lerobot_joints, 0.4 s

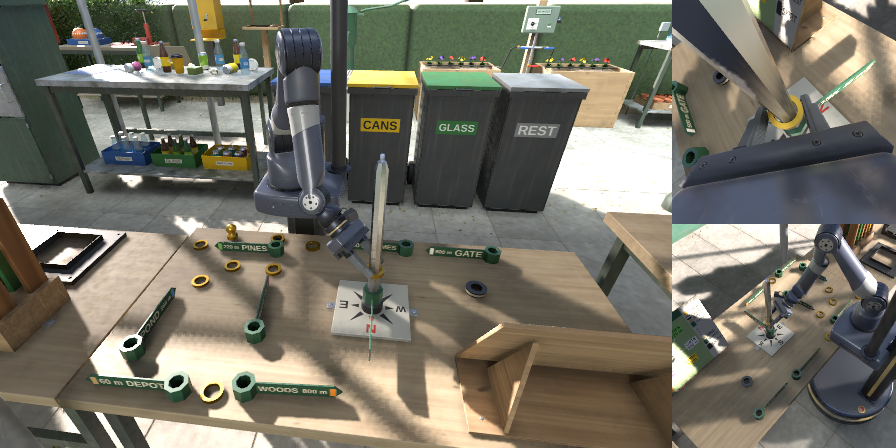R joints -25 49 109 119 36 26, 445 306 149, 29 71 -65, 92 -39 -1, 49. Torso joints 439. Base. Camera 1164 308 729, -84 -11 -54, -13 99 0
{"j1.pos": -24.8, "j2.pos": 48.7, "j3.pos": 109.3, "j4.pos": 118.6, "j5.pos": 36.1, "j6.pos": 26.4, "grip.pos": 44, "t1.pos": 438.9, "forward.pos": 0.0, "left.pos": 0.0, "turn_left.pos": 0.0}

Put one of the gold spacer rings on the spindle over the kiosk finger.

{"j1.pos": -25.0, "j2.pos": 58.0, "j3.pos": 106.9, "j4.pos": 126.7, "j5.pos": 39.5, "j6.pos": 16.1, "grip.pos": 58, "t1.pos": 439.0, "forward.pos": -0.1, "left.pos": -0.1, "turn_left.pos": 0.0}
